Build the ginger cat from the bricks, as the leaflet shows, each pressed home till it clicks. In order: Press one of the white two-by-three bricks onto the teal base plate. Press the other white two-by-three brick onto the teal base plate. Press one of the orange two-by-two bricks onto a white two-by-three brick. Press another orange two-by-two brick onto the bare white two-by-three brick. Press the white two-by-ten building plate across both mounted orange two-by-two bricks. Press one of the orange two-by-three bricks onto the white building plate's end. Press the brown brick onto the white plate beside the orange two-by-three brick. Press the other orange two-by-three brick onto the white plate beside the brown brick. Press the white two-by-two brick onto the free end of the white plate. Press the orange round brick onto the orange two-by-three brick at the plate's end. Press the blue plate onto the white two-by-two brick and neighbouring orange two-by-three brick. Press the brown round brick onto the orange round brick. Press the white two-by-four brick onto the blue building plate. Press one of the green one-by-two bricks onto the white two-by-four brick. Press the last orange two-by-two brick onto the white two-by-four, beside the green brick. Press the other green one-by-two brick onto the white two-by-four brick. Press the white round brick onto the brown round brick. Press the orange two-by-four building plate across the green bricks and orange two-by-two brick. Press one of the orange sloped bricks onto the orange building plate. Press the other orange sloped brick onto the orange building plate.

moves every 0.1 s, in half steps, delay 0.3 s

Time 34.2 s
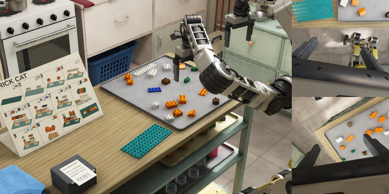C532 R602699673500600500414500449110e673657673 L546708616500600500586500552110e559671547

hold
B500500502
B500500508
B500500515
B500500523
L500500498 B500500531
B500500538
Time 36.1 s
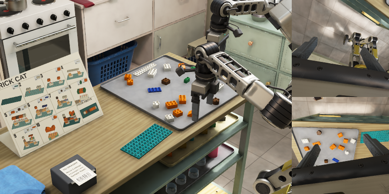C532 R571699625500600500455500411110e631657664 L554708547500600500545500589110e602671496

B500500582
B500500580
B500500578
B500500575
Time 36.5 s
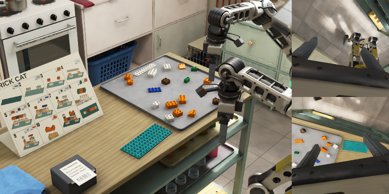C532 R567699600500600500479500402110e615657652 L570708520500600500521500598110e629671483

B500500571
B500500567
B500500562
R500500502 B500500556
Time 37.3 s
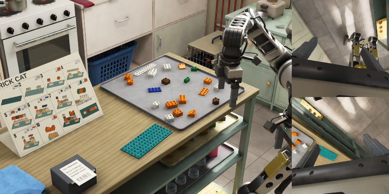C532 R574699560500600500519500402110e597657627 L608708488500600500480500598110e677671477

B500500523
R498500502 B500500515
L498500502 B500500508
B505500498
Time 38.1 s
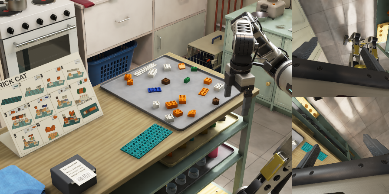C532 R575698551499600500528500404110e592657619 L616707482499600500471500596110e685671477

B554498452
B549498456
B539498465
R504498500 B524499478
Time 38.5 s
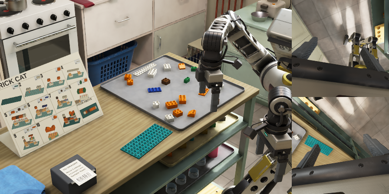C532 R548699558500600500515500401110e575657625 L579708485500600500484500599110e648671471

L506498500 B509500491
L508498498
R504498498
hold
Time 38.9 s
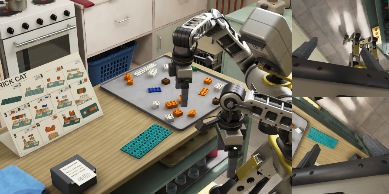C532 R534699565500600500508500400110e565657628 L559708489500600500492500600110e627670470

hold
hold
R500502502
R499512514500506500500
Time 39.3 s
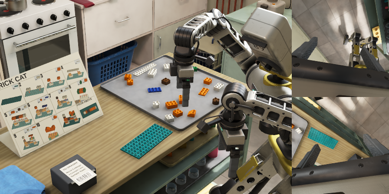C532 R535699564500600500508500400110e566657628 L561708489500600500492500600110e628671470

R500522530500512500460
R499534548500518500460
R498544562500524500460
R498552574500530500472e503494576
R501558584500534500500e509494582
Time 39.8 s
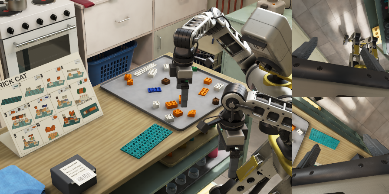C532 R534702569500600500502500400088e565656635 L561708489500600500492500600110e628671470

R501558588500536500500e511500581
R501558590500536500500e513504579
R503556590500536500500e517506575
R508556592500536498500e520508573
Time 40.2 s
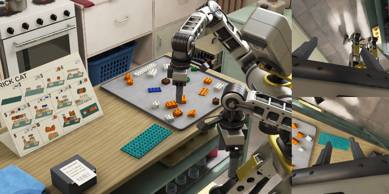C532 R534714586499600500478500402044e566656653 L561708489500600500492500600110e628671470

R508554594500536498500e522514573
R510550594502536500500e515534583
R512548591502536500500e508556594
R512548591500536500500e514566595
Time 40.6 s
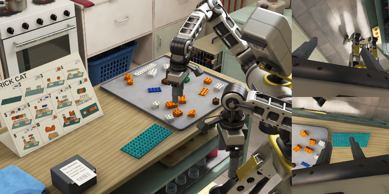C532 R535727606500600499452500412044e570658670 L561708489500600500492500600110e628671470

R516546591500536500500e524570591
R520542591502538500500e531578586
R520540591502538500500e541580580
R522540591500536500500e550582573
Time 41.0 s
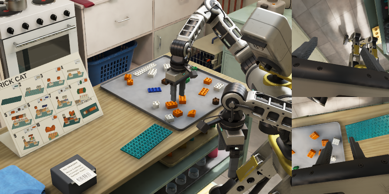C532 R537738626500600499430499429044e573672691 L561708489500600500492500600110e628671470

R527536589500536500500e564576566
R531534588502538500500e569580556
R533532586502538498500
R537530586500536498500
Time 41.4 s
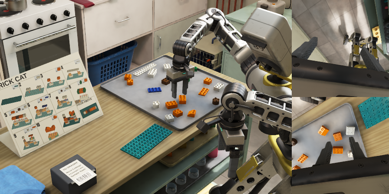C532 R541747646500600499413499451044e584690708 L561708489500600500492500600110e628671470

R541528584500536500500
R545526581502536500500
R549522577502536500500
R555520575500536500500e594564494
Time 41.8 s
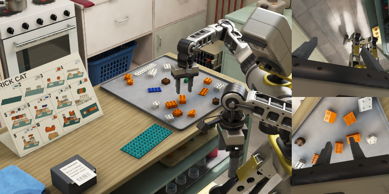C532 R548753666500600499403500478044e603708717 L561708489500600500492500600110e628671470

R560518570500538498500e595544488
R564516568502538498500e595524482
R568514564502536500500e603508476
R572512558502536500500e602494470
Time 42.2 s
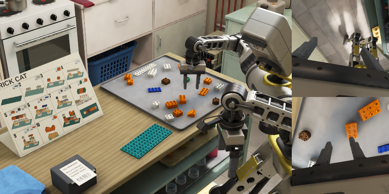C532 R559759683500600499400500506044e624722717 L561708489500600500492500600110e628671470

R575508554502536500500e602474464
R577508547500536500500e600464456
R577508539500534500500e587464451
R570510530500530500500e573482450
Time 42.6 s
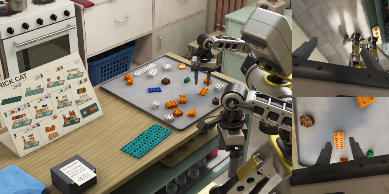C532 R575761697500600500406500534044e647721710 L561708489500600500492500600110e628671470

R551518521500522498500e552502461
R533524512500514500500
R514518505
R504506502
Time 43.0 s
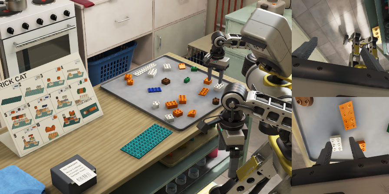C532 R590764705500600500417500556044e663717700 L561708489500600500492500600110e628671470

R500500500500500498500
R500500500
R500502500
R500516498
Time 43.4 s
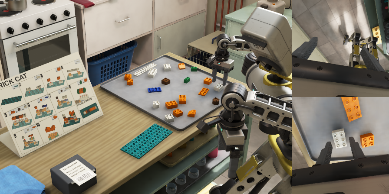C532 R593767706500600500419500559044e665717699 L561708489500600500492500600110e628671470

R500530498500502500500
R500530498
R502522500
R502512500
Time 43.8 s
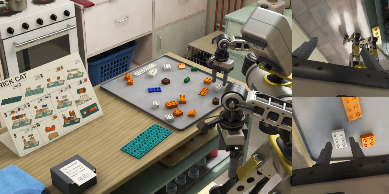C532 R593769706500600500419500559044e665717699 L561708489500600500492500600110e628671470

hold
hold
hold
R500500500500500500460
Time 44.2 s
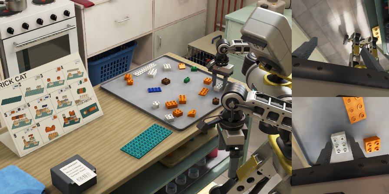C532 R593773706500600500420500560044e665717698 L561708489500600500492500600110e628671470

R500500500500500500460
R500500500500500500462
hold
R498490500
R498472500e498502502
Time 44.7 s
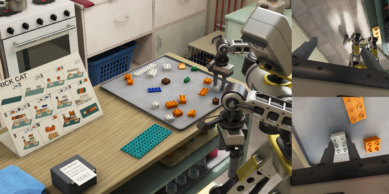C532 R593773706500600500420500560030e665717698 L561708489500600500492500600110e628671470

R488460495e491500511
R467454488e470498528
R441460478e439492550
R418476469e416490561
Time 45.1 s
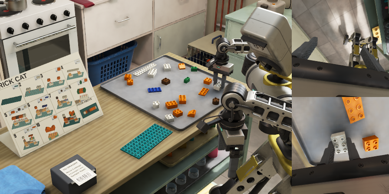C532 R593769706500600500420500560030e664718699 L561708489500600500492500600110e628671470

R407488458500502500500e399490560
R405492450e393484553
R410496443e388486541
R414498439
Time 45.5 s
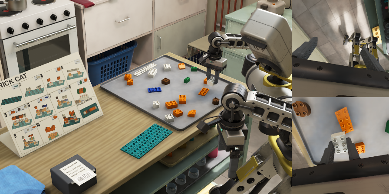C532 R579762700501600500420501560030e646716711 L561708489500600500492500600110e628671470

R416498433
R420500429
R423498426
R425500424500502502500
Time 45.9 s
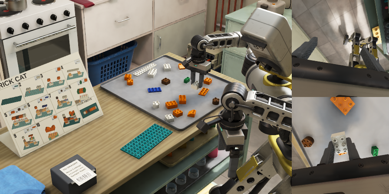C532 R559761686501600500420500561030e621712718 L561708489500600500492500600110e628671470

R427500422
R431500420e390486467
R433500416
R435500416
